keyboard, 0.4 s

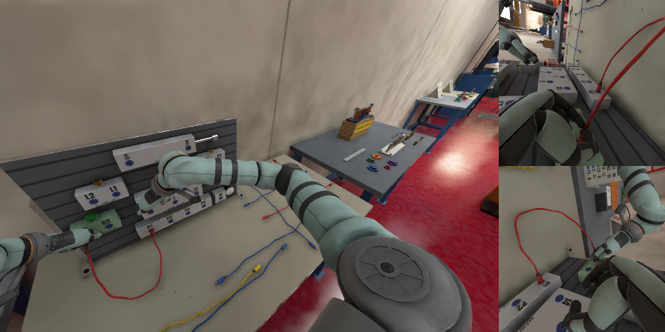R -267 406 354, -24 80 55, -78 17 -60, 12, tips 15 22 90, 14 57 91, 5 36 62. L -443 474 276, -32 82 48, -80 4 -60, 2, tips 17 -27 90, 16 -46 90, 6 -38 53. Base. Head -38 31. Camera 637, 3 57 82, 100 -5 0

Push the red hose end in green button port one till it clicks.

L> d3 s2 z11 thumb -2 9 2 index -2 -12 2 middle 0 0 6
